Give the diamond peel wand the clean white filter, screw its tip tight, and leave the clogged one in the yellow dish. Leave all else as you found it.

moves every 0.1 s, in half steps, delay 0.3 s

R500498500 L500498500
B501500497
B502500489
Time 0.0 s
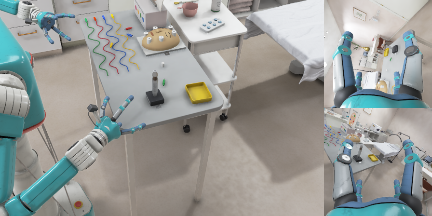C545 R475703451549507587582531451126t500427623i572500623m500572623r428500623e391727370 L399708576584508447448538423126t500573623i573500623m500427623r427500623e284686613

B504500475
R500498498 B507500463
R500498498 L502498498 B510499452
B511499442
R500498500 L502498500 B513499433
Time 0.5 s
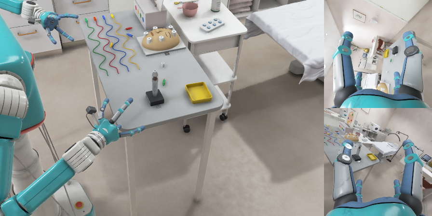C545 R474703446553507585580531448126t500427623i572500623m500572623r428500623e389727369 L404708575582508444445538426126t500573623i573500623m500427623r427500623e289686615

B514497428
R500498498 B515497424
B515496422
L498498500 B516495422
B516494427
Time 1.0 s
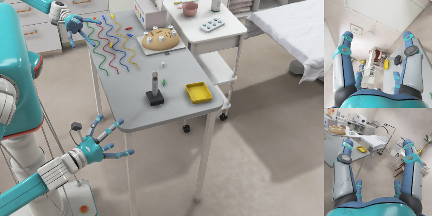C545 R469703424570507571566531432126t500427623i572500623m500572623r428500623e369727368 L429708565567508427430538440126t500573623i573500623m500427623r427500623e324686630

R504500498 B515494435
B514493439
B513492445
B511491454
B509490460
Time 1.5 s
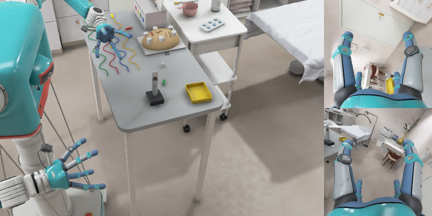C545 R454703398588507547543531415126t500427623i572500623m500572623r428500623e342727374 L458708545543508410415538463126t500573623i573500623m500427623r427500623e376686637

B508489468
R500498502 L498498502 B506488478
B504488488
R500496502 L496496502
hold
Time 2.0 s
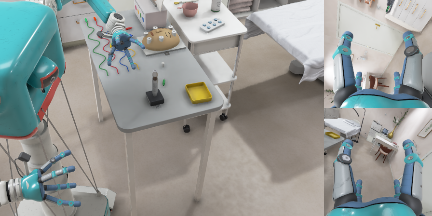C545 R444703387594507533529531409126t500427623i572500623m500572623r428500623e328727382 L470708532528508404411538477126t500573623i573500623m500427623r427500623e408686635

hold
hold
hold
hold
hold
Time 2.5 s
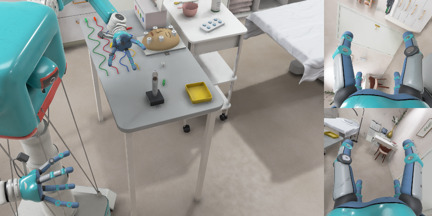C545 R443703387595507532528531409126t500427623i572500623m500572623r428500623e327727382 L471708531527508404410538478126t500573623i573500623m500427623r427500623e410686635

L500498500
hold
Lt500499500i499500500m500501500r501500500 B500500500
L498498500508502472500t500491500i491500500m500509500r509500500
L496496500518506428500t500488500i488500500m500512500r512500500
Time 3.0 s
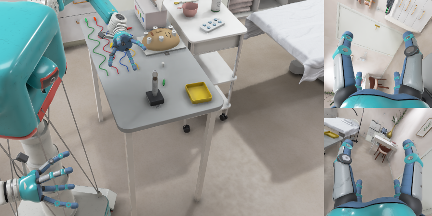C545 R443703387595507531528531409126t500427623i572500623m500572623r428500623e326727383 L471708531527508404410538478126t500573623i573500623m500427623r427500623e411686635

L500498500526508402500t500489500i489500500m500511500r511500500
L502500502528506394500t500492500i489500500m500511500r511500500
L498498502528506392500t500494500i489500500m500511500r511500500
L496496500530508392500t500495500i489500500m500511500r511500500
R500498500 L500496500530508394500t500495500i489500500m500511500r511500500e486544490
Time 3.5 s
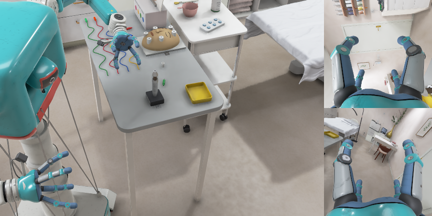C545 R443703387595507531528531409126t500427623i572500623m500572623r428500623e326727383 L471708530527508404443581491106t500560623i560500623m500440623r440500623e409689634

L502498500528508392500t500494500i489500500m500511500r511500500
L500498500528508394500t500492500i489500500m500511500r511500500
L498498500530508394500t500491500i488500500m500512500r512500500
L498498500528506394500t500491500i488500500m500512500r512500500
L500498500528508392500t500491500i494500500m500506500r506500500
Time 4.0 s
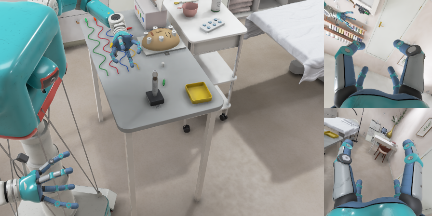C545 R443703386595507531528531409126t500427623i572500623m500572623r428500623e326727383 L471708531527507404539590518080t500551624i543500624m500457624r457500624e405701632

L500498500530508392500t500488500i495500500m500505500r505500500
L500498500528508394500t500498499i496500499m500504499r504500499
L502498500526508420500t500489497i481500494m500519494r519500494
L508502504522504464500t500495500i499500500m500501500r501500500
L514504506522504494500t500489498i488500496m500512496r512500496
